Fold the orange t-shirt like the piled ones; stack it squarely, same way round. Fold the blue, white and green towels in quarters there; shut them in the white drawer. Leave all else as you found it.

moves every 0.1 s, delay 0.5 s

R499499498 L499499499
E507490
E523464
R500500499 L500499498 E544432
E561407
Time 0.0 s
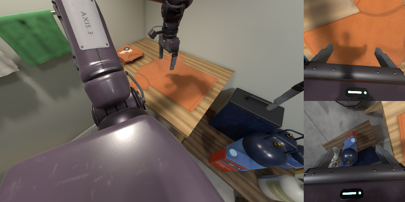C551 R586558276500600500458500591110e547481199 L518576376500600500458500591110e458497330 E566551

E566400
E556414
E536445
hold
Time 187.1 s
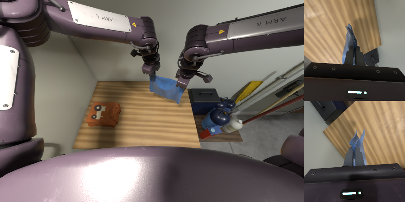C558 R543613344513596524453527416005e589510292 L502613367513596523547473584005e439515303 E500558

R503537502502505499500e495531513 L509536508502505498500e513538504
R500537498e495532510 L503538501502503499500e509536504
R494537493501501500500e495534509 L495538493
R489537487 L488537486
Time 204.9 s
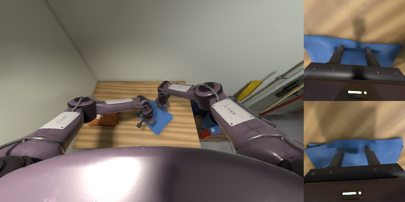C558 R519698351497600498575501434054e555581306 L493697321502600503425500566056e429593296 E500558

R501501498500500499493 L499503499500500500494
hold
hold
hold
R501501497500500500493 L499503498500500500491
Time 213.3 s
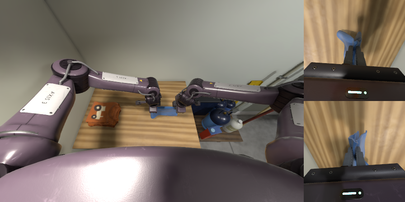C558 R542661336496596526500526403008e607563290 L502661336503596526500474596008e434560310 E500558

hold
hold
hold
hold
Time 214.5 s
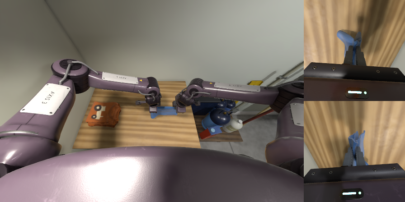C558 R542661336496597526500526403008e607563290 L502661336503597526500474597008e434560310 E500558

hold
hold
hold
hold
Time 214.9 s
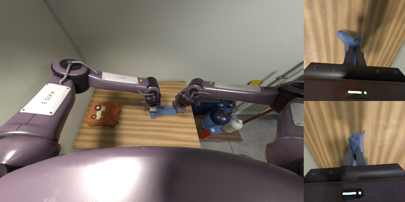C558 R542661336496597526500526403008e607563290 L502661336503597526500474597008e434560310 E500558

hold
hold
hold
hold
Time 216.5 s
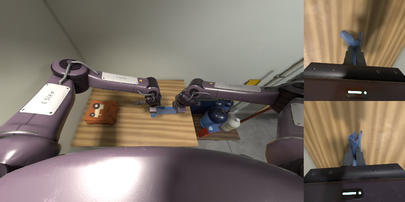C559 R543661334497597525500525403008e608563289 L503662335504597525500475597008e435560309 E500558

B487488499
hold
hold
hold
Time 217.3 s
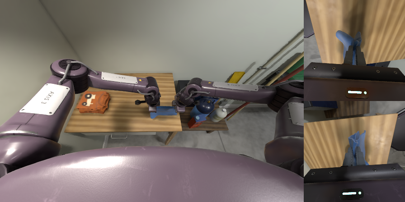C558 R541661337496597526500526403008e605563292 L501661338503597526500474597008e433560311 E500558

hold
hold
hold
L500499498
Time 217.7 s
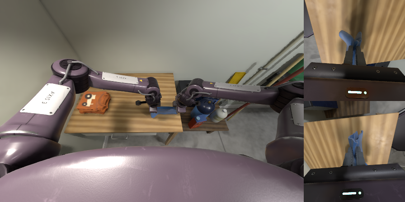C558 R542661336496596526500526403008e607563290 L502661336503596526500474597008e434560310 E500558

hold
hold
hold
hold
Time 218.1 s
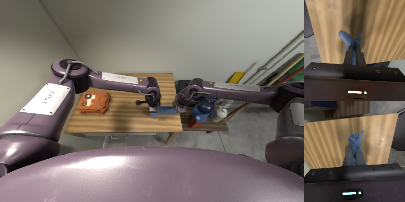C558 R542661336496597526500526403008e607563290 L502661336503597526500474597008e434560310 E500558

hold
hold
L498499499
hold
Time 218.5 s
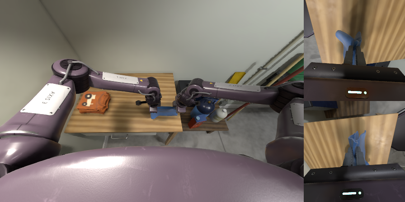C558 R542661336496597526500526403008e607563290 L503661336503597526500474597008e434560310 E500558

hold
hold
hold
hold
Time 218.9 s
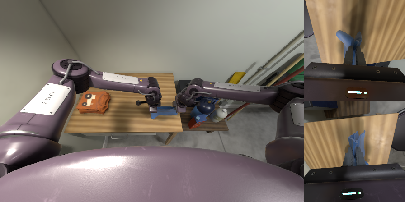C558 R542661336496597526500526403008e607563290 L503661336503597526500474597008e434560310 E500558

hold
hold
hold
hold
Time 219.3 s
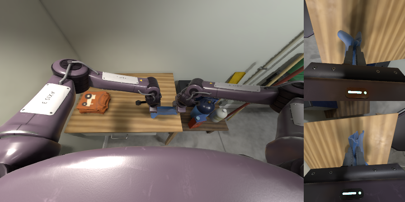C558 R542661336496597526500526403008e607563290 L502661336503597526500474597008e434560310 E500558

R499501503502501500500 L499502503502501500500
R499504507504501499500 L498505507504501500500
R499506509505500499500 L498506508505501500500
R499507509506500500500 L498506508506500500500
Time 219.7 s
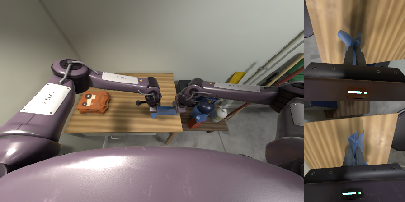C558 R542661336496597526500526403008e607563290 L502661336503597526500474597008e434560310 E500558

R499507508506500500500 L499507507507499500500
R499507506507500500500 L499507505507500500500
R499507505507500500500 L499508504507500500500
R499508503507500500500 L498508503507500500500
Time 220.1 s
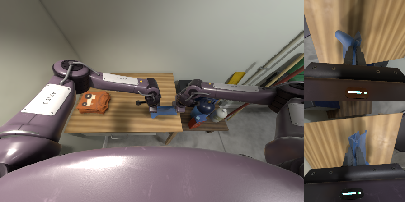C558 R542663338497596530500530404008e606564291 L502663339504595529501471596007e434561310 E500558

R499508502507500500500 L498508501507500500500
R499508501507500500500 L499508500507500500500
R499508500507499500500 L499508499506500500500
R499507497507500500500 L498508498506500500500
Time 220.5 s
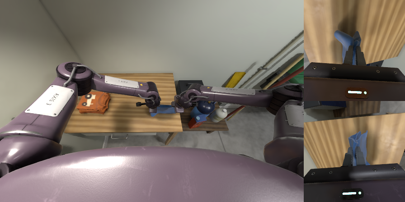C558 R542666342497592538500538408008e606566290 L502666342503592538500462592007e435563310 E500558

R499506492507500500500 L499507492507500500500
R499507485506500500500 L499507485506499500500
R499507479506500500500 L499507479506499500500e507508498
R500507476506501499500 L499506476506500501500
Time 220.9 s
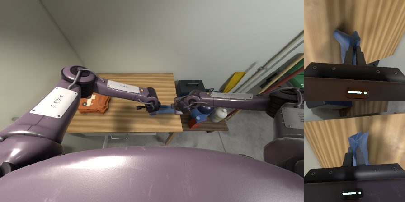C558 R542671343496588548501548412008e607569288 L502671343503588548500452588007e437567309 E500558

R500507475506501499500 L499507475505500501500
R499508477505500499500 L499509477505499501500
R498509479505500499500e497511498 L499510479505499501500
R499510480505501500500e497514496 L499510480505499501500
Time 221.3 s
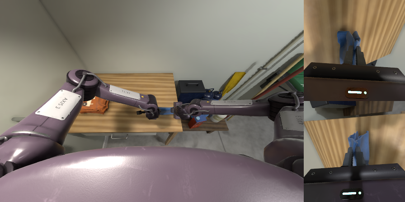C558 R541674339497584554501554416008e608570286 L502674339502584555499445584007e437569308 E500558

R499511480505501500500e495514498 L499510480505499501500
R499511481505500499500e492515500 L499511480504499500500
R499511481505500499500e491517499 L499511481504500500500
R499511482504501500500e490518498 L499511482504500500500
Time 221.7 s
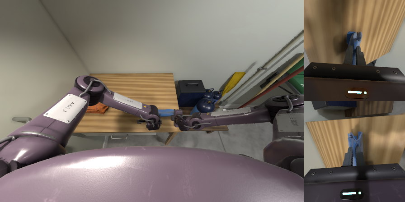C558 R542679328498579561501561421008e608574285 L502679328501579562499438579007e441577306 E500558

R499511482504500500500e490518497 L499511482504500500500
R500510483504500500500e490519495 L499511483504500500500
R500510484504500500500e491520493 L499511484504500500500
R499510485504500500500e491520491 L499510484503500500500
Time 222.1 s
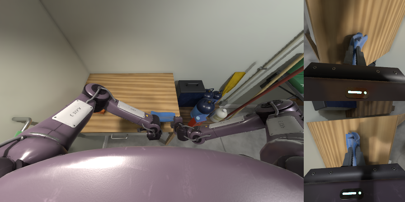C558 R542683321499576565501565424008e606579284 L502683321500575566499434575007e443582304 E500558

R499509486504500500500e493519488 L499509485503500500500
R499509486503500500500e494518487 L499509486503500500500
R499509487503500500500e495517486 L499509487502500500500
R499508488503500500500e496516485 L499509489502500500500
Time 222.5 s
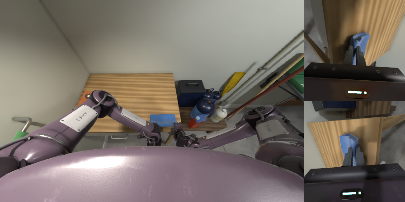C558 R542689313499572569501569428008e601589282 L502689312500571570499430571007e448590300 E500558

R499507490e496513486 L499508489502500500500
R499506491502500500500e496510490 L499506491502500500500
R499503495502500500500e497506494 L499503494
L499501497
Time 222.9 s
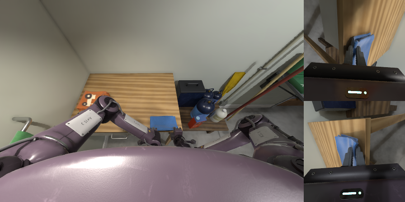C558 R542693307499569572501572431008e599597276 L502693307500569573499427569007e451594297 E500558

hold
hold
R500500498500500499512 L499501499500500500513
hold
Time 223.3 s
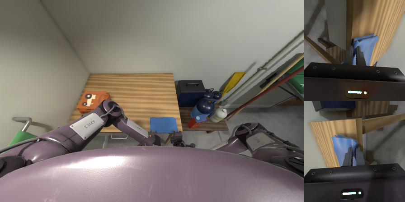C558 R542696304499567574500574433008e598601272 L502696304500567575499425567007e453597295 E500558

R499500499500500500500
L499500499499500500500
hold
hold
hold
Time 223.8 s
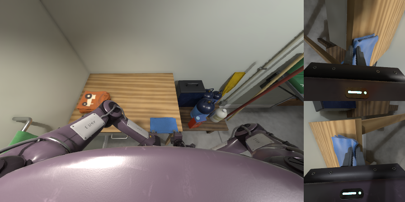C558 R542696304499567574501574433008e597602272 L502696304500566575499425566007e453597294 E500558

hold
hold
hold
hold
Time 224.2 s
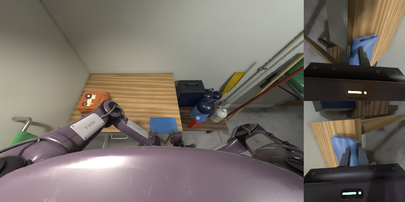C558 R542697304499567574501574433020e597602272 L502696303500567574499426567020e453597294 E500558

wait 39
R499499499500500500516 L499500499500500500516
hold
hold
hold
hold
hold
R500499499500500500514 L499499499500500500514
R500500498 L499500498
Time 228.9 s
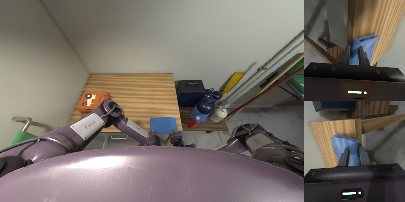C558 R542696304499567574500574433033e597602272 L502696303500567574499426567020e453597294 E500558

Re502502495
R499499496 L499499496
R499497493e503503492 L499497494
R498495489e504504487 L499495490
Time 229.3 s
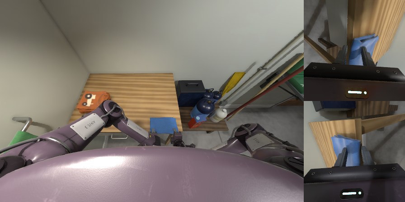C558 R542696304499567574500574433043e597602272 L502697303500567574499426567043e453597294 E500558

R499492486e506503485 L499492486
R500488483499500500500e508501485 L499488483499500500500
R499483483498500499500e512497484 L500483482498500500500
R499473491493500500500e521486486 L499473490493500500500
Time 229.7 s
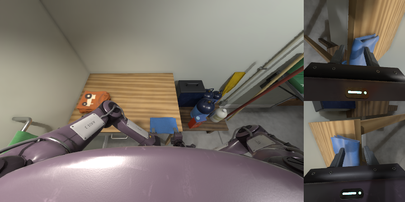C558 R542696302499567574500574433050e599602269 L502696302500567574499426567050e452597294 E500558

R499464500488501500500e529474494 L499465500488500500500
R498464508487500501500 L498465508487500499500
R496469512487500502500 L497469513487500498500
R496478513490500502500 L495478515490500498500
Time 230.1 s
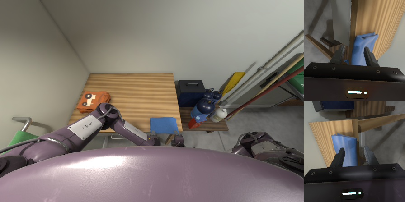C558 R542691296500569573501573431050e602603262 L502691295500568573500427568050e447600292 E500558

R497485513492500502500 L494486514493500498500e484493501
R497488512493500502500e512482495 L495488513494501498500e489489506
R498489512493499502500 L496488513493501498500
R497490515493499503500 L494490515493500497500
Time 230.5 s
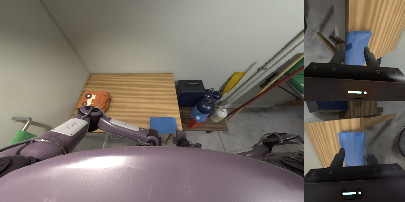C558 R541676299499581558499558419050e615589260 L502676298501581558499442581050e429602289 E500558

R496490516493500503500 L492490517493500496500
R496490517492500503500 L491489519493500496500
R495490518492499503500 L491488519493500497500
R494488522491499504500 L490486523492501496500
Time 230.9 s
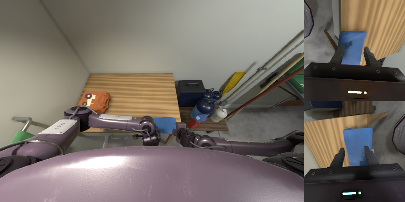C558 R540671304497586550498550414050e620583259 L500671304503587550498450587050e423599289 E500558

R493484526490499505500 L488483527491501495500
R492480525491499504500 L486480525492501495500e481480503
R492479519493499503500 L486479520494501496500e484482502
R492478511496499502500 L487477512497501497500e488485501
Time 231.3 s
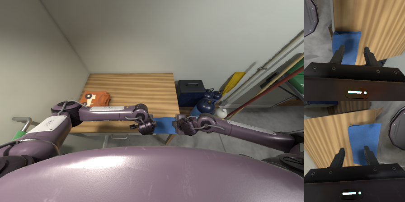C558 R539666313491591540497539408050e618584260 L497666313509592539496462592050e415592292 E500558

R493477503e494494516 L489477504499500499500e491487502
R493475499e496490516 L491476499e494484504
R494474499e496486518 L492475498e495478507
R494475499500500499500e496484519 L492475499500500501500e496475508
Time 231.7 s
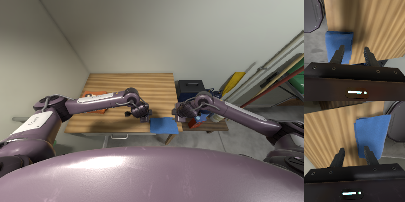C558 R536659323485595528496528404050e614586267 L492659323515595528495472596050e408586292 E500558

R494475499e495484519 L492475500e497474507
R493475499500500499500e494482519 L492474499500500502500e497473507
R493474498501500498500e494479519 L492474498501500502500e498473507
R494473497e494472520 L493474497501500502500e499472505
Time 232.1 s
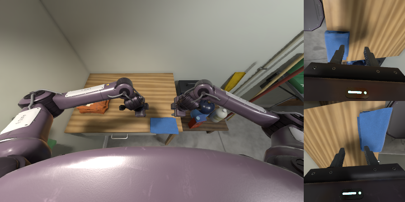C558 R533648325483595526496526404050e611583275 L487648325517595527495474596050e404579293 E500558

R494474497501500498500e495466519 L493474497501500502500e499472506
R494474497502500498500e493463518 L494474497502500502500e500472503
R494474497502500497500e493463516 L494475497502499502500e502472504
R495475496502500497500e491464514 L494475496502499503500e502473502
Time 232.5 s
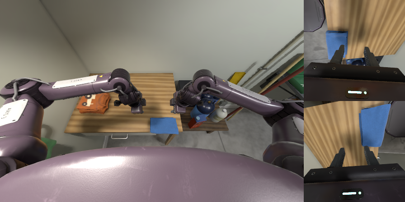C558 R530637325485595527496526404050e610576282 L484637325515595527495474596050e401567296 E500558

R495476496502501497500e491466511 L494475496503500503500e504470501
R495476496503501497500e489465509 L495476496503500503500e502470500
R495476495503500497500e488465507 L495476496503500503500e504472499
R495476495503500497500e488466505 L495477495503500503500e504471497
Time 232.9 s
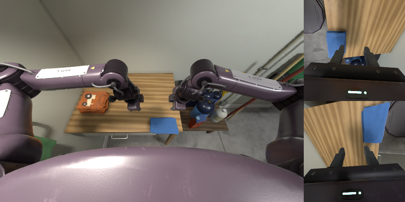C558 R528626324488595529497529404050e608561290 L481626324512595529496471596050e401555298 E500558

R496477495503500497500e488468503 L496478495503500503500e505471496
R496478495504500497500e487469501 L496478495504500503500e506472495
R496479495504500497500e486470500 L496479495504500503500e506472493
R496480495504500497500e486472499 L496480495503500503500e506473492
